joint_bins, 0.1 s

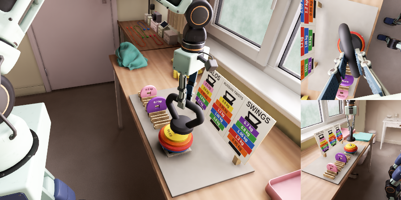R joints -54 47 -56 98 -136 -60 43, 525 134 1004, 0 0 -100, -87 -49 0, 24. Torso joints 427. Base. Camera 251 -375 1421, 23 77 -59, 96 -28 2

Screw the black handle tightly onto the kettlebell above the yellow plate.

125 130 127 129 132 129 141 19 128 128 128 128
